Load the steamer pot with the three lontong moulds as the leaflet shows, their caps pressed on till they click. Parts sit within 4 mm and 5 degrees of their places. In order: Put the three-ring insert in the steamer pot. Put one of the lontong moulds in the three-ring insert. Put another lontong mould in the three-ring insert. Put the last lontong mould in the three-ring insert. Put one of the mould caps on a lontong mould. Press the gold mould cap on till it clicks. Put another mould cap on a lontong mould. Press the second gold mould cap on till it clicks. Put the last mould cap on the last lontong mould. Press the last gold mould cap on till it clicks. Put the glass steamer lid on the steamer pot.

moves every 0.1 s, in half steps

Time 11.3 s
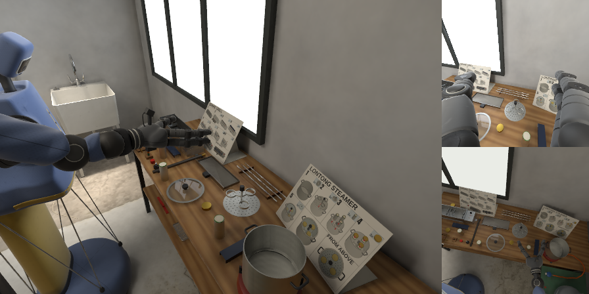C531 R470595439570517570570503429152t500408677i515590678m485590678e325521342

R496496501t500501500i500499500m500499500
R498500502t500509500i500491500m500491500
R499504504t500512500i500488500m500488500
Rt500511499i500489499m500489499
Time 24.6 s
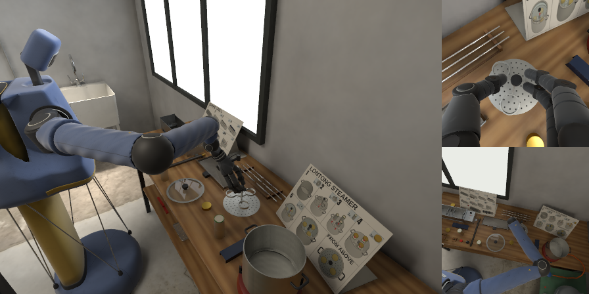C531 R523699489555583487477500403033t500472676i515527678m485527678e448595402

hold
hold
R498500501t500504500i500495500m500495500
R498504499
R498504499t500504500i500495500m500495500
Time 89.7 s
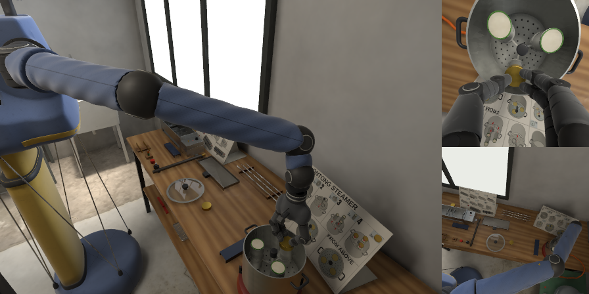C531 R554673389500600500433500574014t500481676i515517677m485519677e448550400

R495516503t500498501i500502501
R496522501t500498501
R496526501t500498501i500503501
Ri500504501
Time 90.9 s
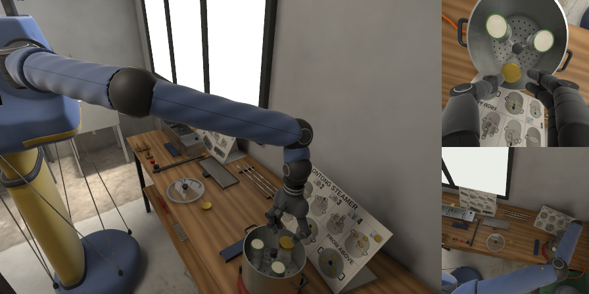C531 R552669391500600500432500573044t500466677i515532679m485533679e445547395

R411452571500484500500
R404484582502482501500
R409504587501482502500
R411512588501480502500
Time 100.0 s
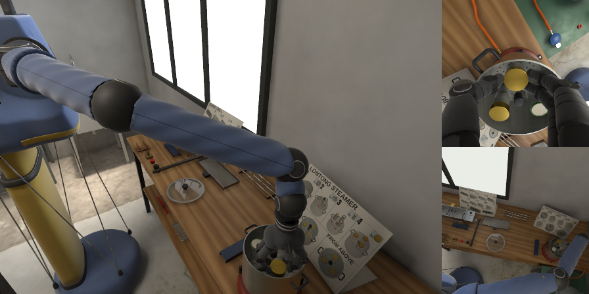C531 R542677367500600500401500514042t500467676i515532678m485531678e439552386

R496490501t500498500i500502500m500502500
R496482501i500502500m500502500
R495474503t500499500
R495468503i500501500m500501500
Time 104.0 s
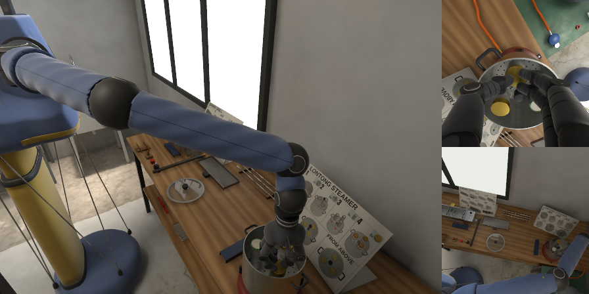C531 R542673367500600500401500514006t500485674i515515676m485514676e439551386

R484436533500492500500t500479502i500519502m500521502e486462479
R471422567500486500500t500471502i500527502m500527502
R461444595500480500500t500476501i500523501m500524501
R457478612500474500500
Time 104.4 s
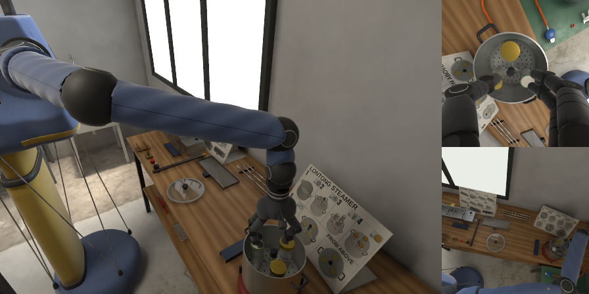C531 R538662379501600500400501504056t500460677i515538678m485537678e431543377

R460498619501472502500
R461502620501474502500e509494511
R461502620501474502500
R460498619501472502500
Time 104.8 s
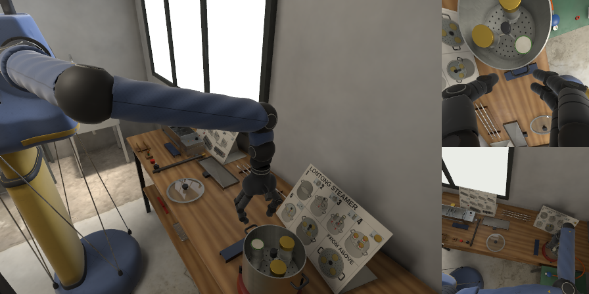C531 R529662408501600499402501481066t500455676i515544678m485544678e429541375

R458496619501472502500
R457496621502474501500e520494523
R458498619502474501500
R460496619501472502500
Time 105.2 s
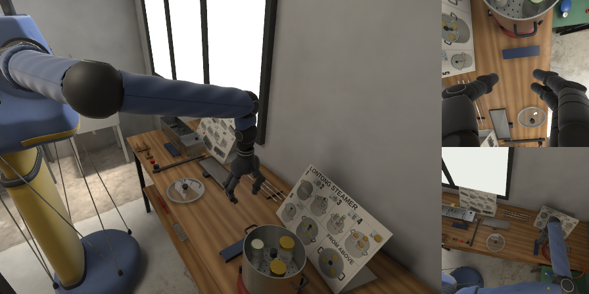C531 R520662434501600499408500461067t500455676i515544678m485544678e432540378

R460498619501472502500
R461500620502472501500e532494539
R460498617502474501500e535490544
R460496617501474502500e539490551
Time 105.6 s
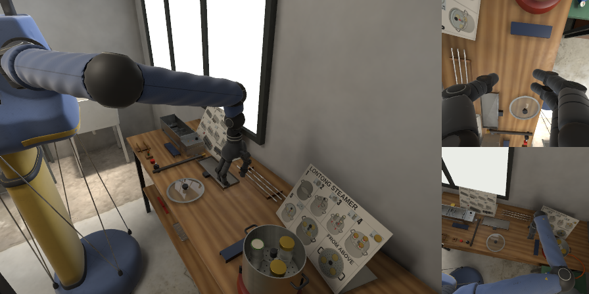C531 R511662461501600499418500443067t500455676i515544678m485544678e439538387

R458496617501474502500
R458496617502472501500
R460496617502472501500
R460498617502474501500e542494569
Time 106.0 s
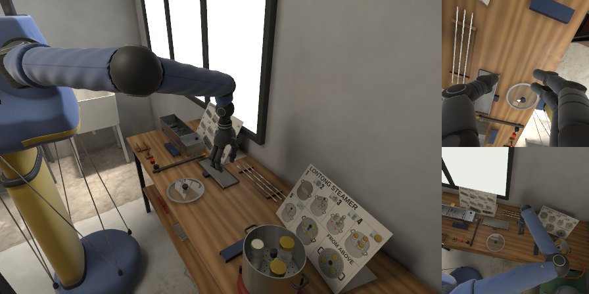C531 R503662487501600499432500427067t500455676i515544678m485544678e448536400

R460498617502474501500e541492573
R460496617502474501500e539494579
R458498617502472501500e536500580
R461496616500472500500e535498584
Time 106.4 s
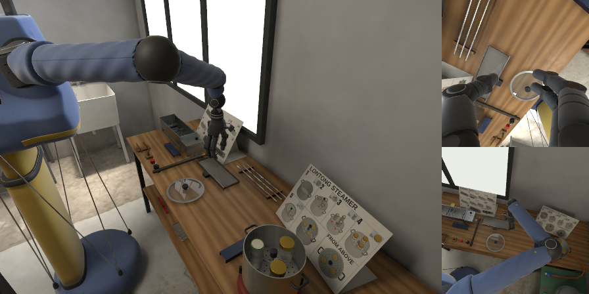C531 R494662513500600500449500414067t500455676i515544678m485544678e457534418

R461496616500474500500e535502592
R460498617502474501500e530500593
R460498617502474501500
R461496616500474500500
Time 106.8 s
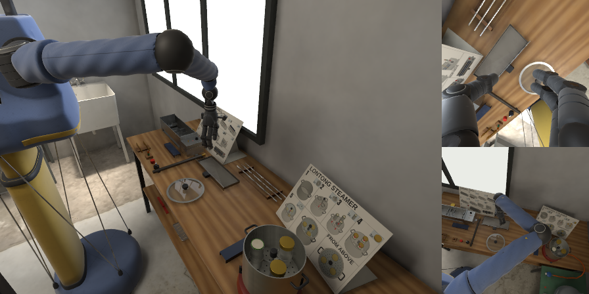C531 R486662539500600499468500405067t500455676i515544678m485544678e463533440

R459496615500472500500
R461498616502472501500e515500601
R461498616502474501500e511502608
R458496617502474501500e507504609
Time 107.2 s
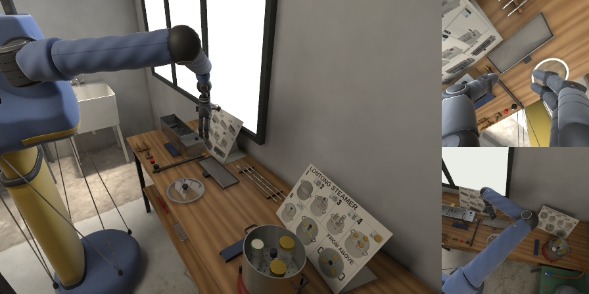C531 R477662565500600499488499401067t500455676i515544678m485544678e467532464

R461498616502474499500e502502605
R461496616501474498500e497502608
R461496616500474500500
R460498617502472501500
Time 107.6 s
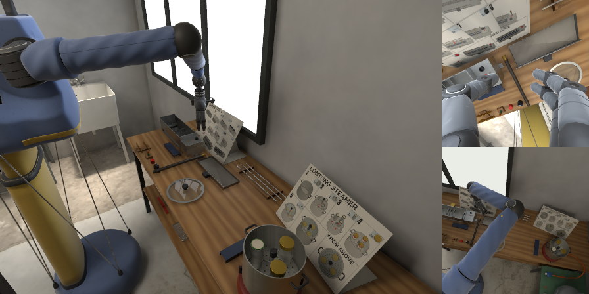C531 R469662591500600499509499400067t500455676i515544678m485544678e466532489

R460498617502472499500
R459498615501474498500
R461496609501476498500e471500608
R465496600502476501500
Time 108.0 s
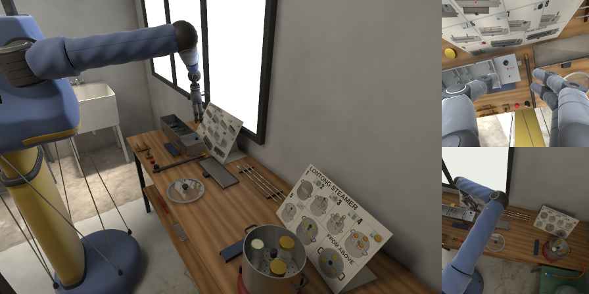C531 R460662616500600499529499404067t500455676i515544678m485544678e460533514

R472496577502482501500
R482498551501490498500
R491498522501494498500
hold
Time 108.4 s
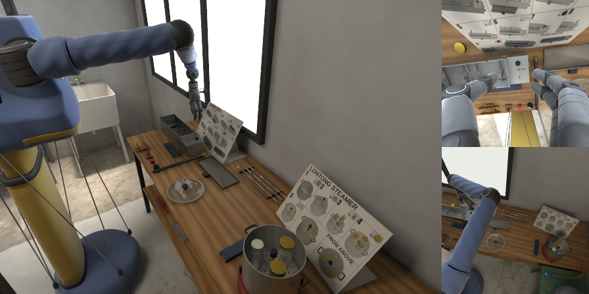C531 R457662625500600499536499407067t500455676i515544678m485544678e456533526

hold
hold
R495498503
hold
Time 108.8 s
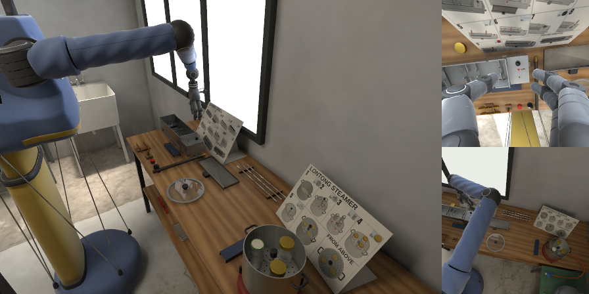C531 R457662625500600500536500407067t500455676i515544678m485544678e456533526

hold
R498500501
hold
hold
hold
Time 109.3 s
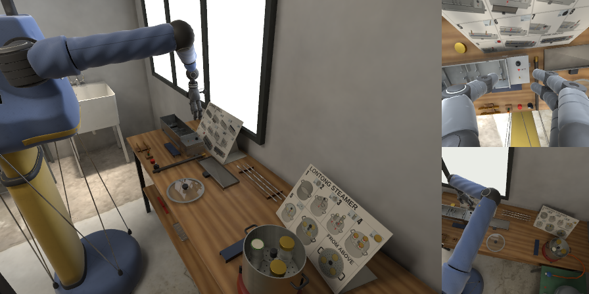C531 R457663625500600500536500407067t500455676i515544678m485544678e456533526

B502504504
B506515514
B512529525
R494502513 B516540535
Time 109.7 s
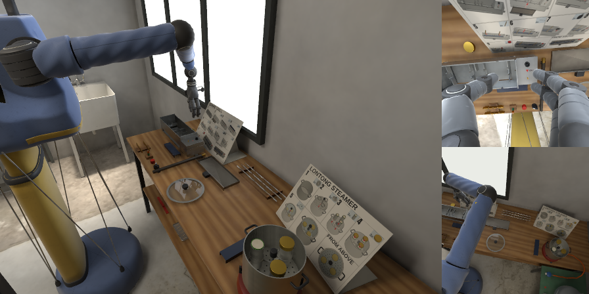C531 R452662638500600501540500408067t500455676i515544678m485544678e454533541

B518546541
B518547541
B515541536
B511529527
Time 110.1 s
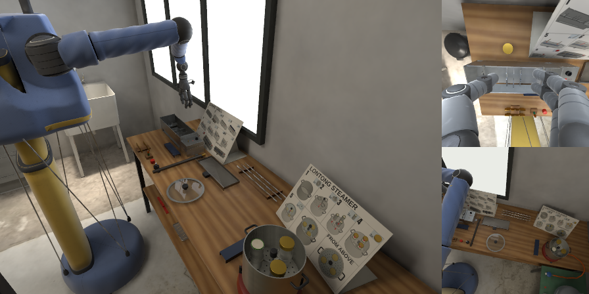C531 R433663681500600499551499414067t500455676i515544678m485544678e448533582

B506514513
hold
hold
hold
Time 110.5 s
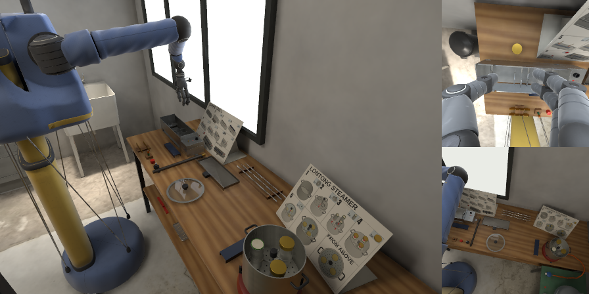C531 R429662686500600500553500415067t500455676i515544678m485544678e447533588

hold
R493502510500500500500
hold
hold
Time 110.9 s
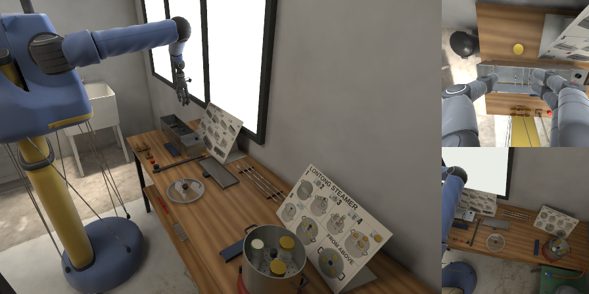C531 R429663688500600500553500415067t500455676i515544678m485544678e446533589

hold
E494500
R496498503 E473502
E444505
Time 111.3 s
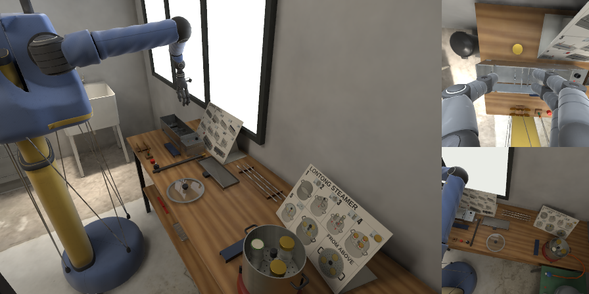C531 R429663687500600500553500415067t500455676i515544678m485544678e446533588

E419508
E412508
E428507
hold
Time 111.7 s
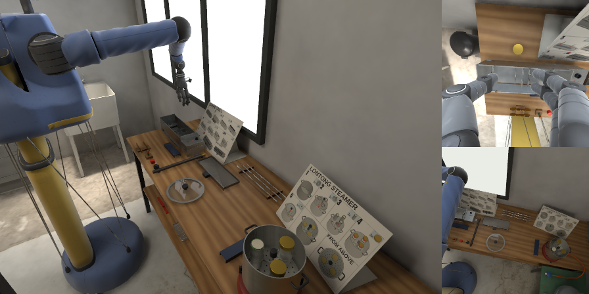C531 R429663687500600500553500415067t500455676i515544678m485544678e446533589

hold
R496498500
hold
hold
hold
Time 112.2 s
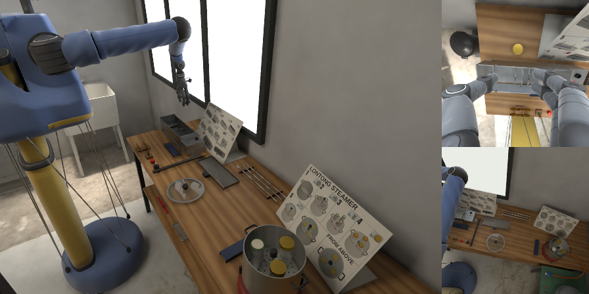C531 R429663687500600500553500415067t500455676i515544678m485544678e446533589

hold
R506526502
R514558506
R522586511
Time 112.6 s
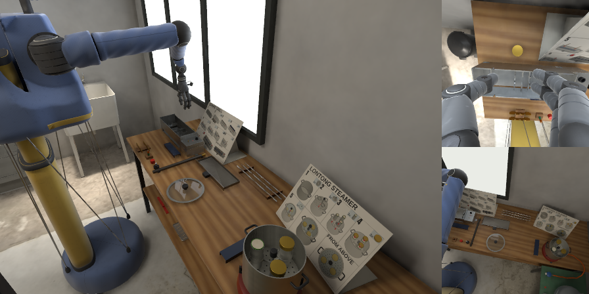C531 R431669687500600500553500415067t500455676i515544678m485544678e446538590

R530602513
R532614513
R530614513
R524612509
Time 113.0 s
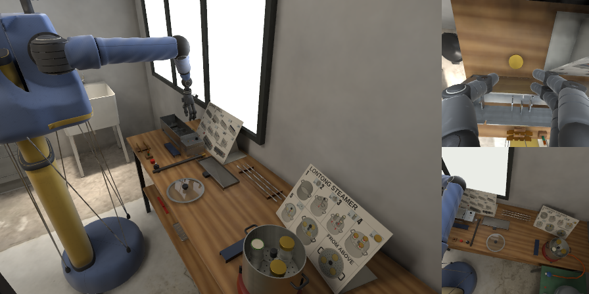C531 R439697691499600499553500415067t500455676i515544678m485544678e442555596

R514604506
R508582502
R500554502
R498524500
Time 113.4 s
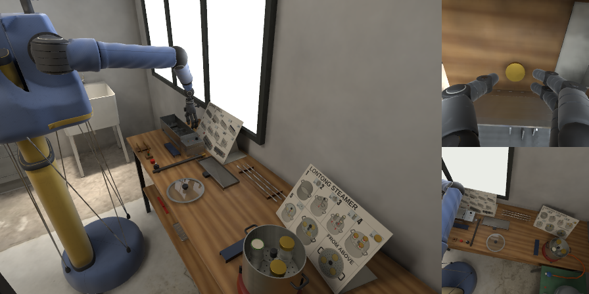C531 R440714691499600499553500415067t500455676i515544678m485544678e438569599

hold
hold
R498498500
hold
hold
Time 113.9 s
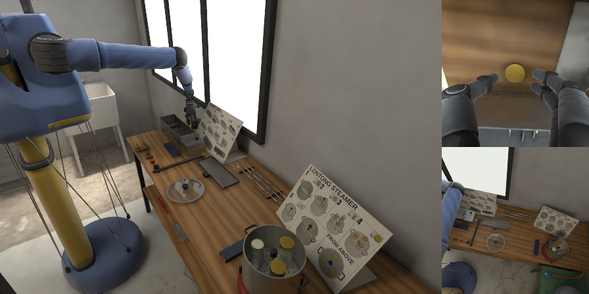C531 R441714691500600500553500415067t500455676i515544678m485544678e438569599

hold
R498496498
hold
hold
hold
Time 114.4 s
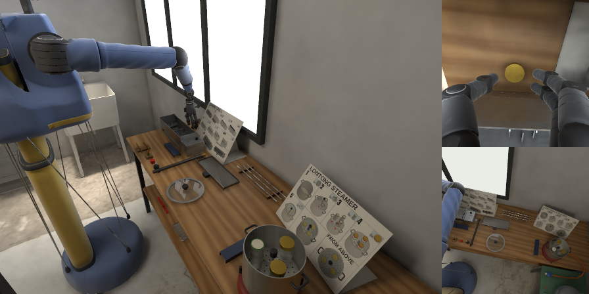C531 R441714691500600500553500415067t500455676i515544678m485544678e438569599

R494508504t500505500i500495500m500495500
R494518506
R494526504t500505500i500495500m500495500
R494528502t500505500i500495500m500495500
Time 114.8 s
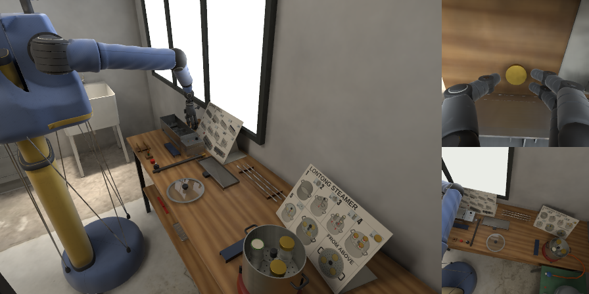C531 R440718692500600500553500415058t500459677i515540678m485540678e436572600

R494526500t500505500i500495500m500495500
R498520500t500505500i500495500m500494500
R496516500t500505500i500495500m500494500
R496510500t500505500i500495500m500494500
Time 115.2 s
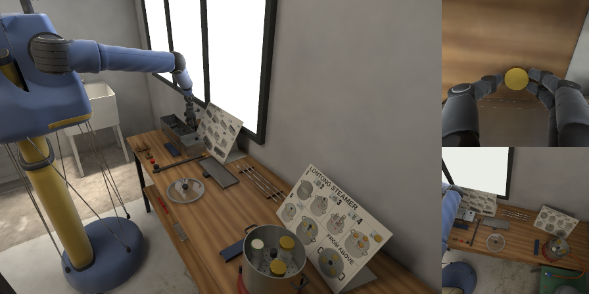C531 R440723692500600500553500415047t500465677i515534678m485533678e434576601

R498504500t500505500i500495500m500494500
R498506502502500500500t500499500i500495500m500499500
Rt500505499i500496499m500496499
Rt500510497i500492498m500492498
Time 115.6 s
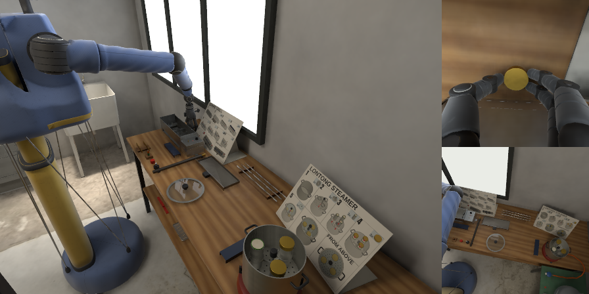C531 R440723692500600500552500415044t500466677i515533678m485532678e434577601

Rt500515495i500490497m500489497
Rt500514496i500490498
R496500500i500490498m500489498
R496474500
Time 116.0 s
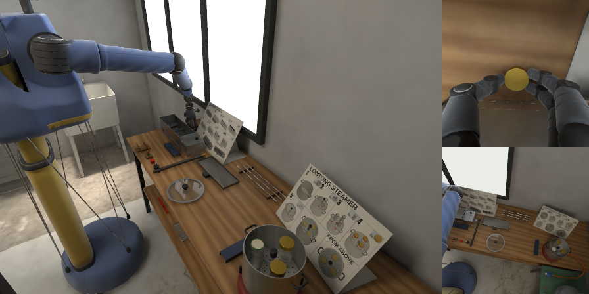C531 R440724692500600500553500415041t500468676i515532678m485531678e434577601

R498442500i500489498
R500400496
R500376490
R507370468
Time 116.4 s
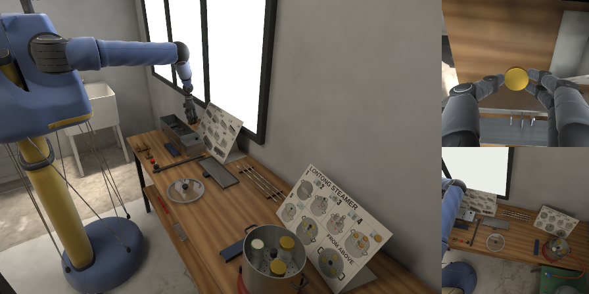C531 R440701691501600501553501415041t500468676i515532678m485531678e441563596

R514378442498502502500e546410443
R527404413498508502500
R536434387498512502500
R538462371498512502500
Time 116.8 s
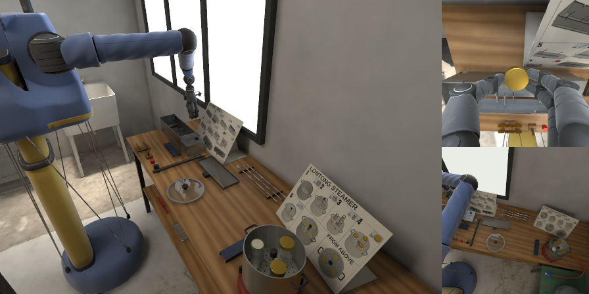C531 R447683670501600501547501412041t500468676i515532678m485531678e454545577

R540476367498512502500
R539484365498512502500
R539486365498512502500
R539486365498512502500e530484377
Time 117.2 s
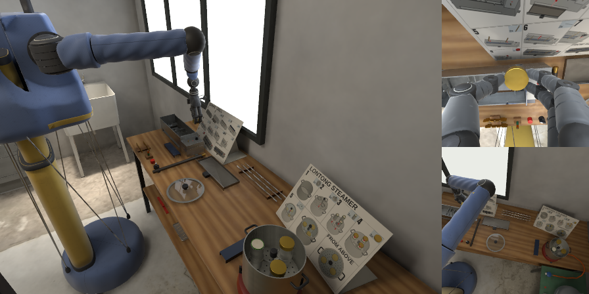C531 R457679640500600501539501408041t500468676i515532678m485531678e465541548

R541486365498510502500
R538486367498510502500
R540484367498512500500
R538486367498512500500e504488374
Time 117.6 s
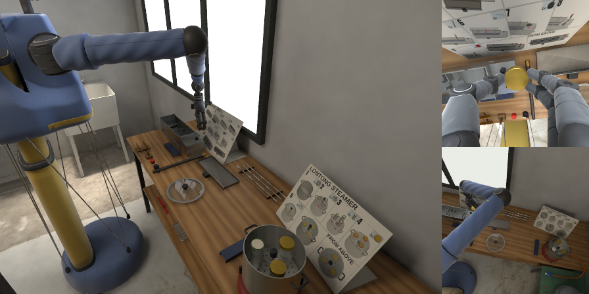C531 R465677613500600501532501405041t500468676i515532678m485531678e470537518

R540484367498510500500e496486380
R540484369498510500500e490490376
R538486367498512502500e484498371
R538484367498512502500e478498375
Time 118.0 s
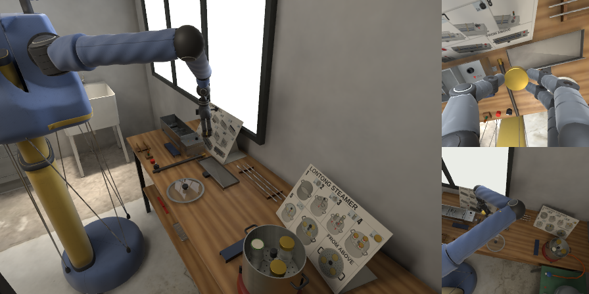C531 R476674580500600501523501403041t500468676i515532678m485531678e468534489

R538486367498510500500e472502379
R540484367498510500500e466504381
R538484369498512500500e460504383
R538484371498512500500e456506388
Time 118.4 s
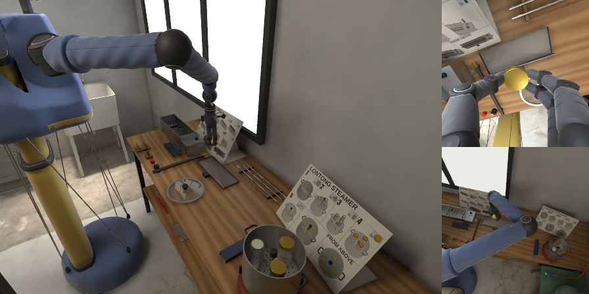C531 R486671550500600501514501401041t500468676i515532678m485531678e460534460

R538484367498510500500e452514392
R538484367498510498500e447514396
R540484369498512498500e447516408
R540484369498512500500e447520416
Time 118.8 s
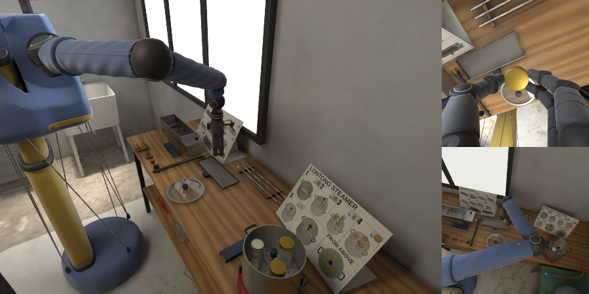C531 R496668520500600501506501400041t500468676i515532678m485531678e448537436

R540484369498512500500e447522422
R540484367498512500500e446522428
R540484369498510498500e450522440
R540482367496510498500
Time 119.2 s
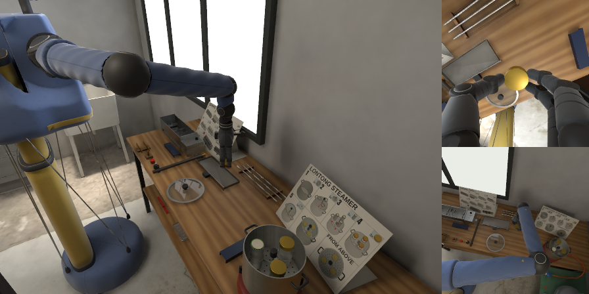C531 R505665490500600502497502400041t500468676i515532678m485531678e435543418

R540482367496512500500
R540484367498512500500
R542484369498510498500
R542484367496510498500
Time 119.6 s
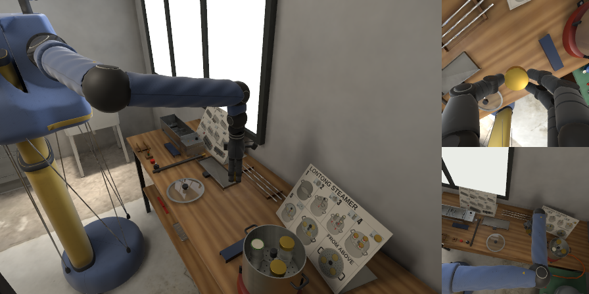C531 R515663461499600502489502401041t500468676i515532678m485531678e425549408

R540482367496512498500
R540482369496512498500
R538482367496512500500
R534484367498510500500
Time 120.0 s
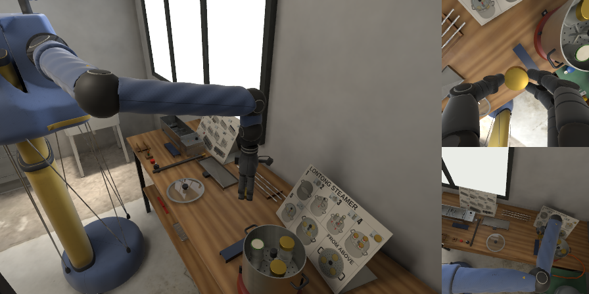C531 R524660431499600502480501402041t500468676i515532678m485531678e421551404

R527486365498510498500
R515488362496512498500
R502490364496512498500
R494496380496510498500
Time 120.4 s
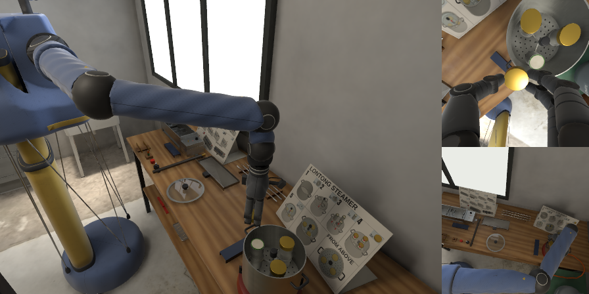C531 R527659400499600502472502404041t500468676i515532678m485531678e420551403

R491502400496508498500
R494516438
R497526476496502500500
R498518496
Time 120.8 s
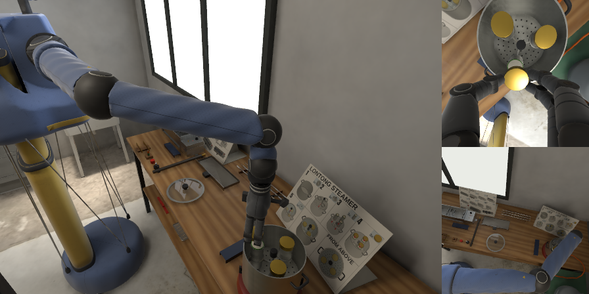C531 R526663388499600501469501405041t500468676i515532678m485531678e421551404

hold
R496496502
hold
hold
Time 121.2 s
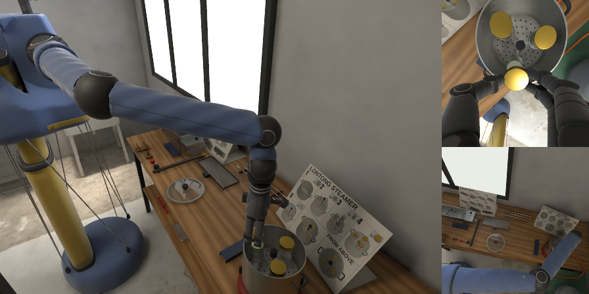C531 R526664388499600500469500405041t500468676i515532678m485531678e421551404

hold
R498494504
R498494506
hold
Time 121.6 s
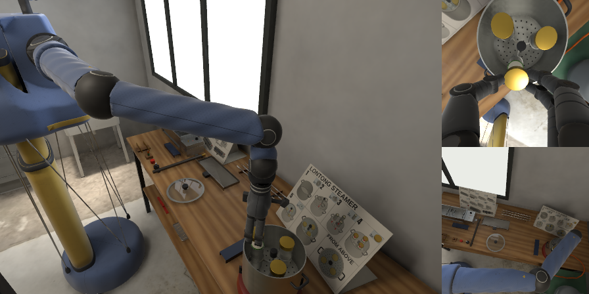C531 R527664389499600500469500405041t500468676i515532678m485531678e421551404

hold
hold
R502516500
R508536500
R506538502
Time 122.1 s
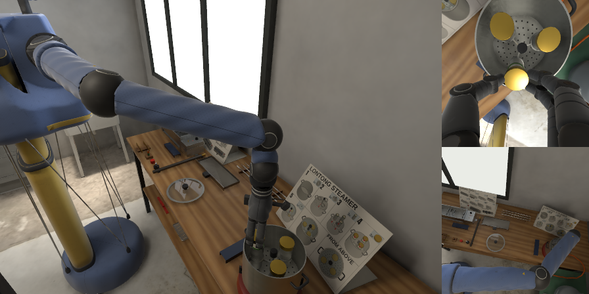C531 R528669389499600500469500405041t500468676i515532678m485531678e424551407

R500532502500500498500
R494522500
R490514500
R494512502
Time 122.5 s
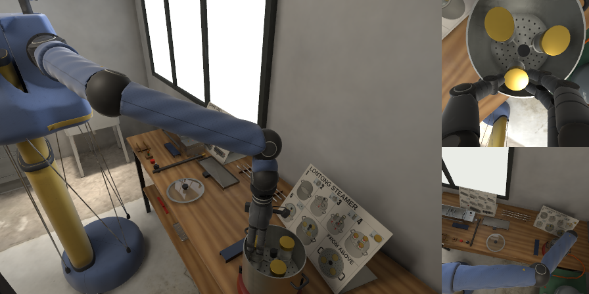C531 R529675388499600500469500405041t500468676i515532678m485531678e426552408

R494512502
hold
R496498502
hold
